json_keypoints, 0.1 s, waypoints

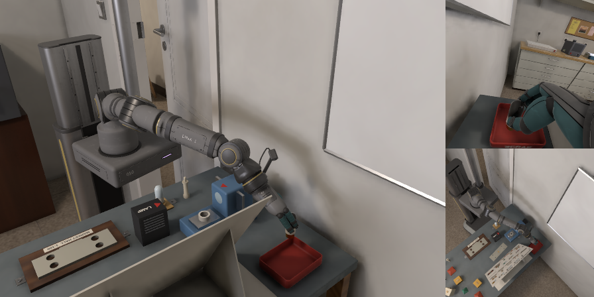R 757 37 108, 25 46 -85, 86 -51 -2, 18, tips 13 24 104, 18 55 105, 3 54 105. Base. Camera 1149 -589 700, -62 63 -47, 72 69 -3
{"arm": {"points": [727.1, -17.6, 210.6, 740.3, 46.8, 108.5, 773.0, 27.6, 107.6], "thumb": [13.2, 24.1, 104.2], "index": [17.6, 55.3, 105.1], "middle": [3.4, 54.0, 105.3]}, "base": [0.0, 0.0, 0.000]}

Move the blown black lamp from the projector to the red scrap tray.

{"arm": {"points": [728.7, -18.1, 207.5, 749.3, 42.1, 105.1, 768.4, 30.9, 104.8], "thumb": [14.2, 38.7, 99.6], "index": [17.1, 45.4, 102.0], "middle": [4.2, 48.8, 103.2]}, "base": [0.1, -0.1, 0.000]}
